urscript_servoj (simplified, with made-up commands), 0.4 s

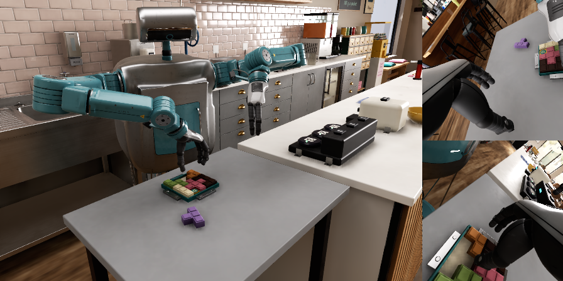R joints 110 40 -108 114 119 -47 -44, 388 -66 62, 0 0 -100, -24 97 0, 60, tips 15 9 125, 21 85 125, 4 85 125. L joints 119 49 -95 123 82 -63 44, 463 119 174, 1 0 -100, -82 57 -1, 78, tips 15 0 124, 21 -93 125, 4 -93 125. Torso joints 280. Camera 1190 -451 470, -81 46 -35, 50 86 -2
right: servoj([1.9160, 0.7030, -1.8836, 1.9965, 2.0764, -0.8171, -0.7682])
right: rq_move(95)
right: set_thumb([0.015, 0.009, 0.125])
right: set_index([0.021, 0.085, 0.125])
right: set_middle([0.004, 0.085, 0.125])
left: servoj([2.0774, 0.8562, -1.6598, 2.1435, 1.4268, -1.1017, 0.7702])
left: rq_move(48)
left: set_thumb([0.015, 0.000, 0.124])
left: set_index([0.021, -0.093, 0.125])
left: set_middle([0.004, -0.093, 0.125])
set_torso([0.280])

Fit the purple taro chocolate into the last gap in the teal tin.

right: servoj([1.8953, 0.7356, -1.8423, 1.8240, 2.1350, -0.9067, -0.8483])
right: rq_move(87)
right: set_thumb([0.015, 0.007, 0.125])
right: set_index([0.021, 0.086, 0.125])
left: rq_move(47)
